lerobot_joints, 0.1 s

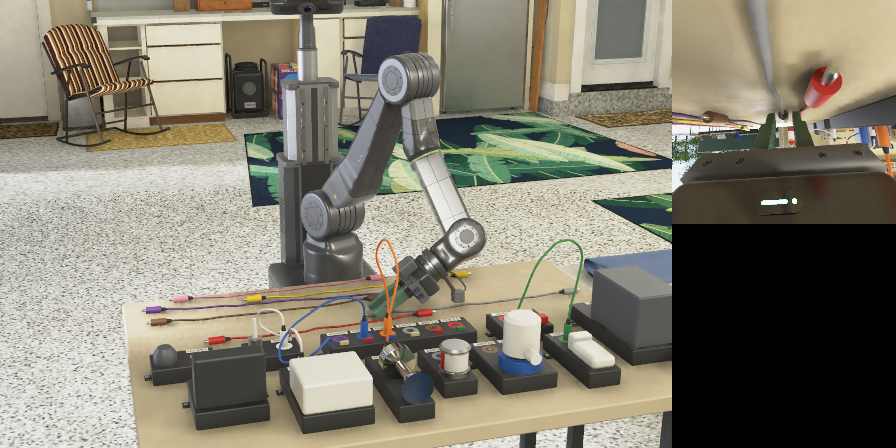R joints -24 43 101 -51 75 -34, 507 -30 16, -1 -82 -57, 100 -1 0, 24. Torso joints 328. Base. Camera 2094 -545 710, -92 25 -30, 27 96 -1
{"j1.pos": -23.8, "j2.pos": 43.4, "j3.pos": 100.7, "j4.pos": -51.0, "j5.pos": 74.6, "j6.pos": -33.8, "grip.pos": 21, "t1.pos": 328.4, "forward.pos": 0.0, "left.pos": 0.0, "turn_left.pos": 0.0}

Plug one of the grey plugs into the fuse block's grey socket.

{"j1.pos": -23.8, "j2.pos": 43.4, "j3.pos": 100.7, "j4.pos": -51.0, "j5.pos": 74.6, "j6.pos": -33.8, "grip.pos": 0, "t1.pos": 328.4, "forward.pos": 0.0, "left.pos": 0.0, "turn_left.pos": 0.0}
